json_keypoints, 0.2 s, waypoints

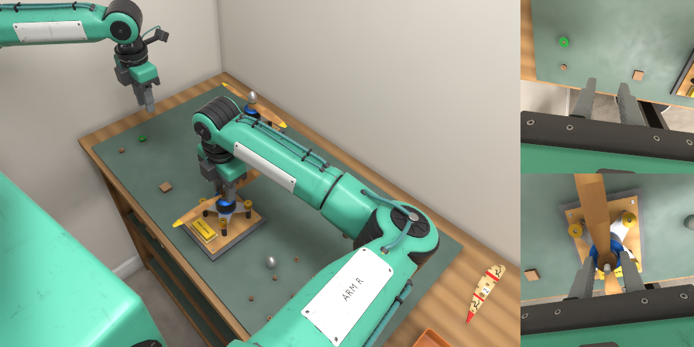R 480 71 127, 0 -1 -100, -19 -98 1, 33. L 520 358 216, 0 0 -100, -15 -99 0, 30. Base. Camera 109 -305 769, 54 40 -74, 61 -79 1
{"right": {"points": [480.1, 71.9, 247.2, 484.9, 97.2, 127.0, 475.0, 44.9, 127.4]}, "left": {"points": [520.1, 358.1, 336.0, 516.4, 333.7, 216.0, 524.1, 382.7, 216.0]}, "base": [0.0, 0.0, 0.000]}

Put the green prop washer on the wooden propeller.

{"right": {"points": [480.1, 72.0, 264.6, 485.1, 97.5, 144.5, 475.2, 45.1, 144.7]}, "left": {"points": [522.1, 367.3, 324.6, 520.7, 340.6, 204.6, 523.5, 394.0, 204.6]}, "base": [0.0, -0.1, 0.000]}
